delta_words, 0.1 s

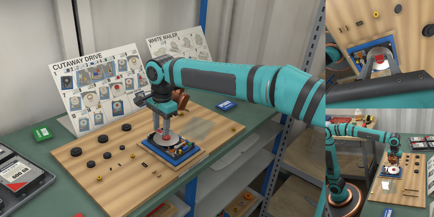R 0 550 796, 0 100 0, -64 -1 77, 41. Base. Camera 647, 1 51 86, 100 -1 0

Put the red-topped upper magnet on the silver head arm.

R right 34 down 2 near 44 ccw 3 close 6 B500500500
